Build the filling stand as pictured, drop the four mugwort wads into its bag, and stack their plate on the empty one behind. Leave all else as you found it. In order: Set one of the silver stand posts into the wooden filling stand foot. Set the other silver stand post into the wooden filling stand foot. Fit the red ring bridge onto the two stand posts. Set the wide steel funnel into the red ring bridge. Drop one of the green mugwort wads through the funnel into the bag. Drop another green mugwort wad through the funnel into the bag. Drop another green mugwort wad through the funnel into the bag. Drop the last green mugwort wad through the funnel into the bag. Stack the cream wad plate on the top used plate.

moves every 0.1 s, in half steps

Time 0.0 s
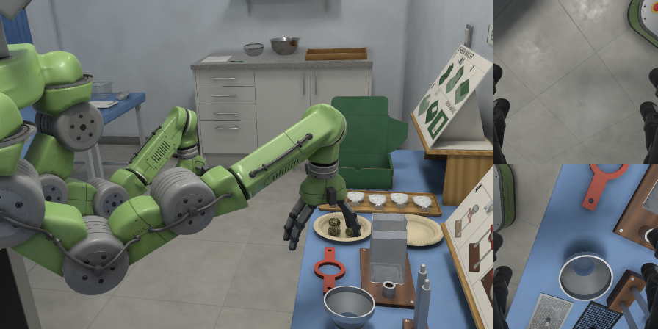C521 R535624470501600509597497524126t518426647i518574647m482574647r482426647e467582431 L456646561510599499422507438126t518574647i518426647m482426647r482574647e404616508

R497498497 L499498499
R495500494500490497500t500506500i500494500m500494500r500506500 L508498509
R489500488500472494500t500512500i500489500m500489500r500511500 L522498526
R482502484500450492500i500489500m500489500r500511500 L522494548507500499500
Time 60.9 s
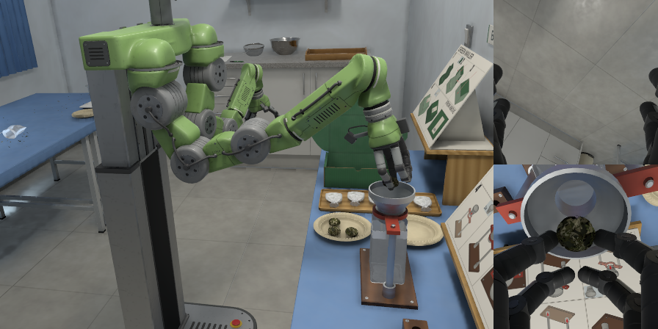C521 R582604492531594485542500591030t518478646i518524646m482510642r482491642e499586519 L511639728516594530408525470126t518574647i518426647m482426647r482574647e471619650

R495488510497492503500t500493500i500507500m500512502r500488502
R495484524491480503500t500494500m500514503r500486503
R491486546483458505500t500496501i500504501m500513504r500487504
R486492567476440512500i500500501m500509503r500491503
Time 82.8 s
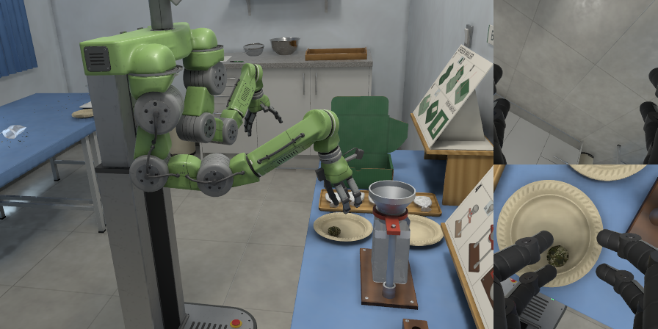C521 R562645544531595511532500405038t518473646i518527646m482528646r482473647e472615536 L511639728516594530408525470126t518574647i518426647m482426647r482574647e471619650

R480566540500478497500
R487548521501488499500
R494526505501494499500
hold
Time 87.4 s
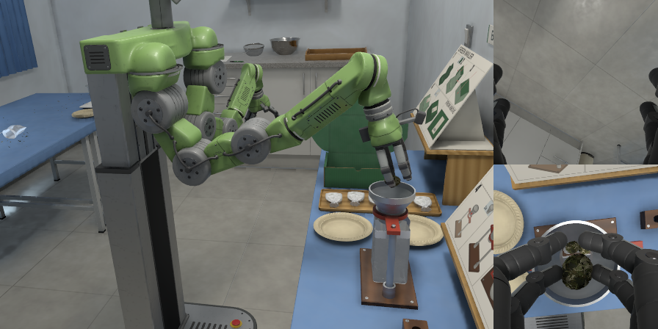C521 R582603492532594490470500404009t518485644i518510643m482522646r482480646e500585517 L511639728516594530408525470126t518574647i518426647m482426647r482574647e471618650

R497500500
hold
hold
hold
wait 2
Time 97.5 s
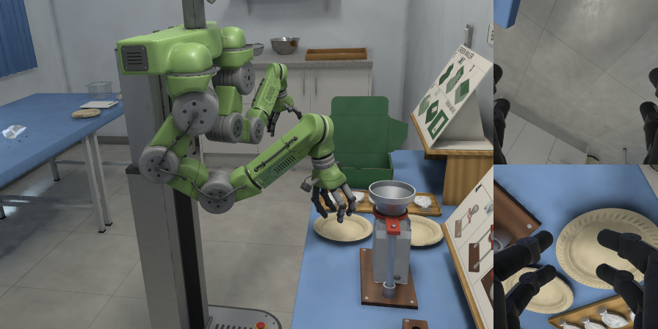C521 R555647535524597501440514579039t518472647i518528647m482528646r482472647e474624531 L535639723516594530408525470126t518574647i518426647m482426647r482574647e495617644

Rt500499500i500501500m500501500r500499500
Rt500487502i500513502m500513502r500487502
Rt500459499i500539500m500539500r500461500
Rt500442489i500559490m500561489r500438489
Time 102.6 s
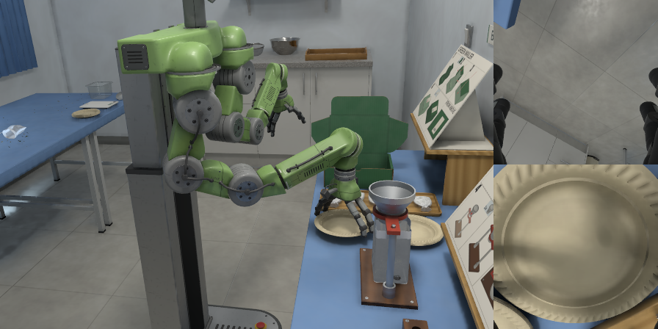C521 R564665553500600500438500579126t519410635i518590636m482590636r482410636e491623536 L536639722516594530408525470126t518574647i518426647m482426647r482574647e495618644

R543458490500494500500
R571472486500492500500
R591488481500492500500
R600498478500490500500
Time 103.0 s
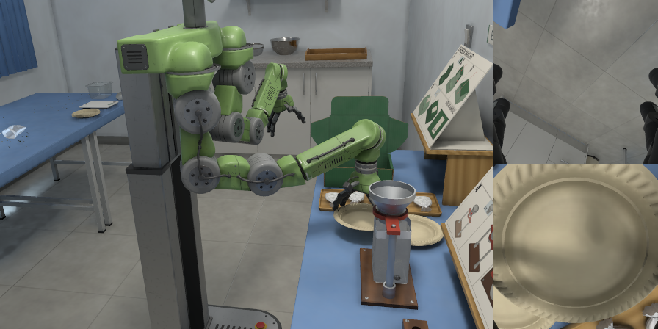C521 R580660550499600500434499575126t519410636i518589636m482590636r482410637e505616538 L536639723516594530408525470126t518574647i518426647m482426647r482574647e495618644

R598500477500490497500
R598498477500490497500t500504502r500505502
R597498478500490497500
R593500479502490496500
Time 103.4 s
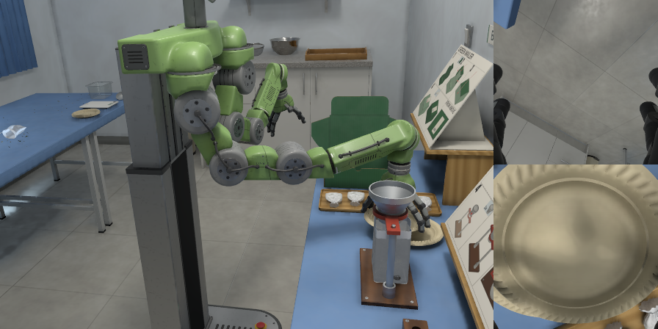C521 R601660546498600500428499570126t519411636i518589636m482590636r482411636e524609537 L536639722516594530408525470126t518574647i518426647m482426647r482574647e495618644

R581506482502492496500
R551516488500494497500
R520524495
R501526499
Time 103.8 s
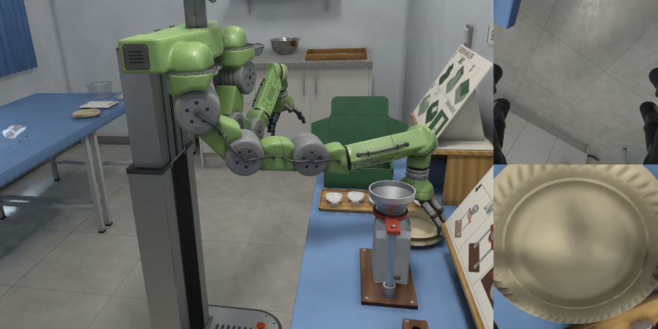C521 R611664544498600500426499567126t519411636i518589636m482590636r482411636e535603537 L536639723516594530408525470126t518574647i518426647m482426647r482574647e495618644

R497520500
R497512500500500497500
hold
hold
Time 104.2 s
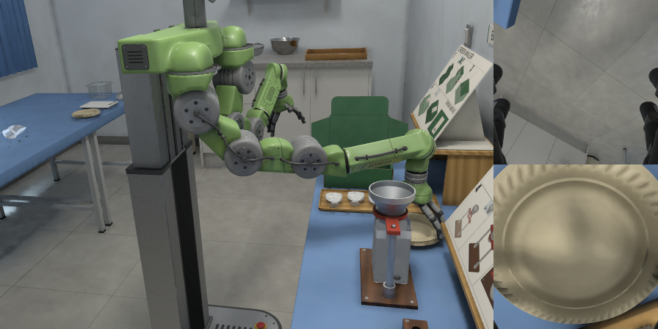C521 R611666544500600500426500567126t519411636i518589636m482590636r482411636e534605537 L536639722516594530408525470126t518574647i518426647m482426647r482574647e495618644

hold
R497502497t500502501i500498501m500497501r500502501
R497504497t500499500i500500501m500500501r500500501
Rt500499499i500501499m500501499r500499499
R497498500t500498498i500501499m500502499r500498499
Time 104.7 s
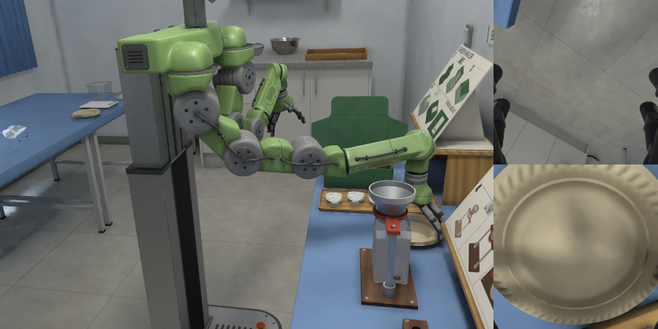C521 R611667544500600500426500567126t519410635i518591636m482591636r482409635e534605537 L535639723516594530408525470126t518574647i518426647m482426647r482574647e495618644

R497478500t500498498i500502499m500502498r500498499
R494456500501500499500t500497498i500503499m500503498r500497499
R476448498502500490500t500492494i500510494m500510493r500491495
R453454497501500480500t500492494i500509494m500510494r500491495
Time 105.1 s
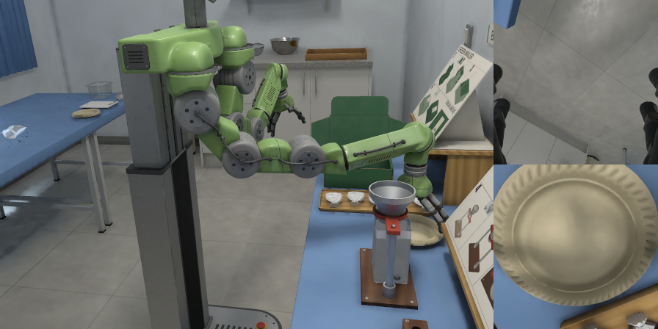C521 R610660544503600501426502567126t519406632i518595634m482595633r482405633e531605536 L536639723516594530408525470126t518574647i518426647m482426647r482574647e495618644

R438472498502500473500
R431484499503500470500t500497498r500497498
R416488501502500476500
R405486504502500485500i500502499
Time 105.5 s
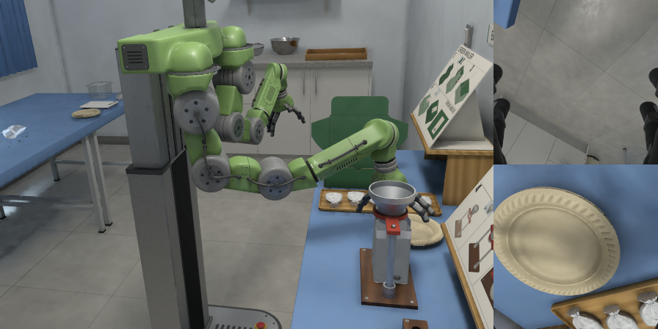C521 R595655544523597502428516567126t519400627i518601630m482603628r482398629e509620535 L535639722516594530408525470126t518574647i518426647m482426647r482574647e495618644

R401484505500500492500
R399482503499500499500
R398480496
R399478485500500506500
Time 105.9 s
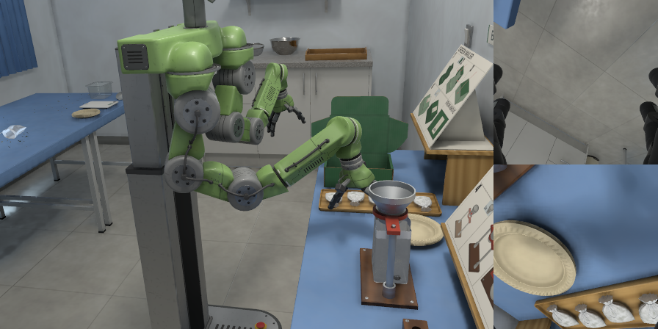C521 R575651544527596502428519567126t519399627i518603629m482603628r482398629e489625534 L536639723516594530408525470126t518574647i518426647m482426647r482574647e495618644

R406480470500500508500
R417482457500500508500
R438488460
R459492467499500501500
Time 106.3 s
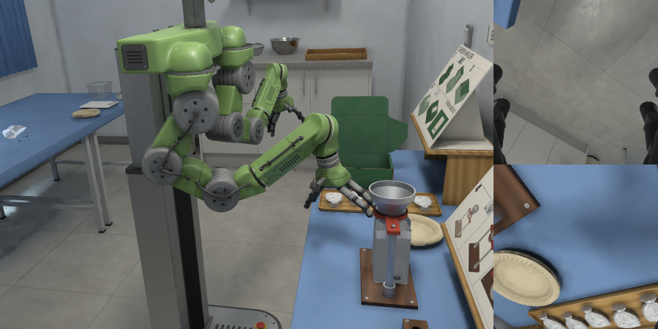C521 R557647537524597502428517567126t519399627i518603629m482603628r482398629e475623531 L535639722516594530408525470126t518574647i518426647m482426647r482574647e495618644

R479496481
hold
R499502496
hold
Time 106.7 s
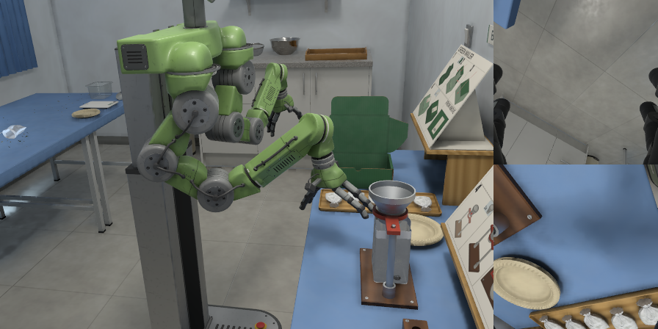C521 R555646535524597501428517567126t519399627i518603629m482603628r482398629e473623531 L535639723516594530408525470126t518574647i518426647m482426647r482574647e495618644

R497500503
R492498521
R486500541
R484500550
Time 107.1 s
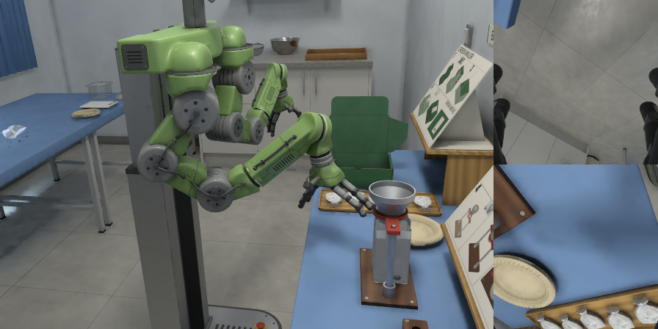C521 R554647539524597501428517567126t519399627i518603629m482603628r482398629e472623531 L535639722516594530408525470126t518574647i518426647m482426647r482574647e495618644

R487498545
R492498527
hold
hold
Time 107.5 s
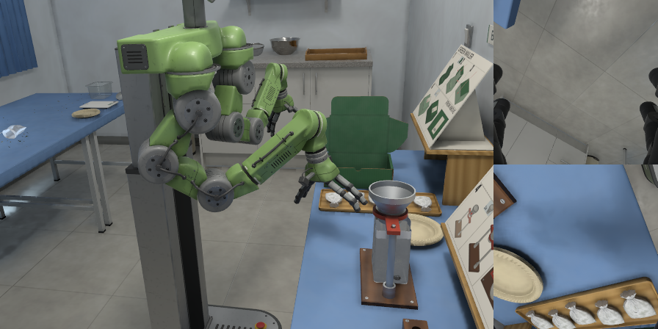C521 R552646546524597501428517567126t519399627i518603629m482603628r482398629e472624532 L535639723516594530408525470126t518574647i518426647m482426647r482574647e495618644

R499500499
hold
hold
hold
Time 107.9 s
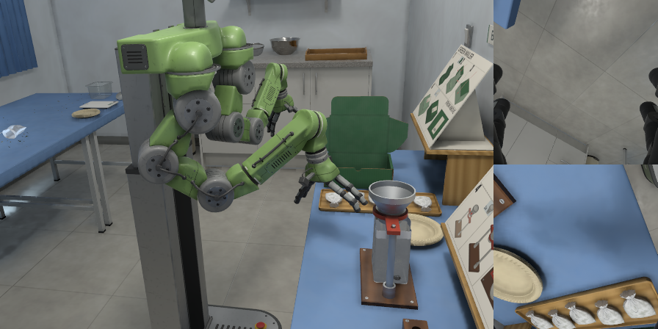C521 R552647546524597501428517567126t519399627i518603629m482603628r482398629e472624532 L535639722516594530408525470126t518574647i518426647m482426647r482574647e495618644

hold
hold
hold
hold
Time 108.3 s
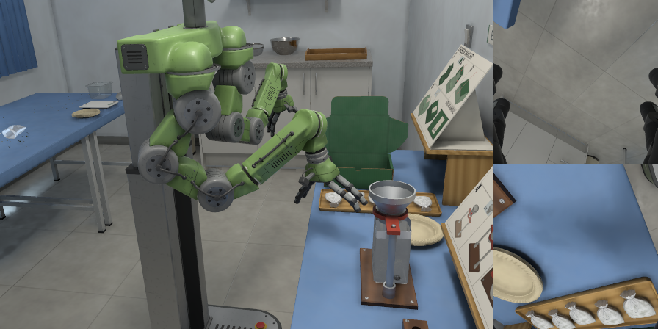C521 R552647546524597501428517567126t519399627i518603629m482603628r482398629e472624532 L535639722516594530408525470126t518574647i518426647m482426647r482574647e495618644

done
